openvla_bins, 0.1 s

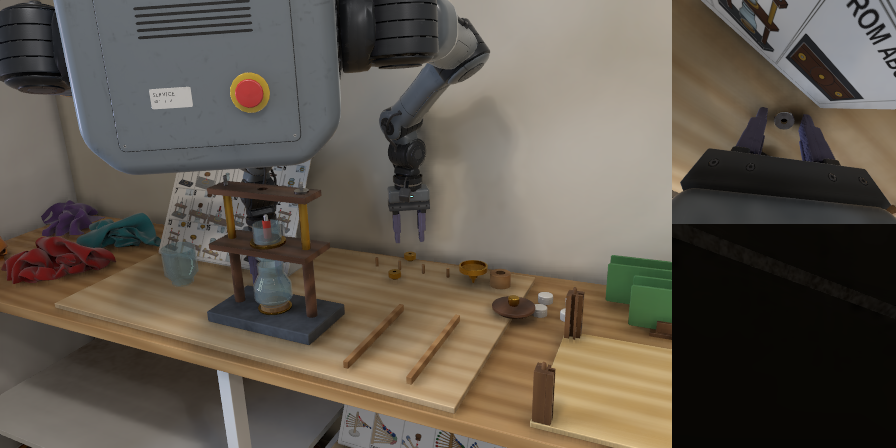R 178 29 1518, 7 94 33, 100 -6 -2, 47. L -158 125 1463, 7 94 33, 100 -7 -1, 46. Base. Camera 611, -7 -94 -33

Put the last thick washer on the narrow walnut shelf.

128 128 128 128 128 128 127 128 128 128 128 128 128 15 128 128 128
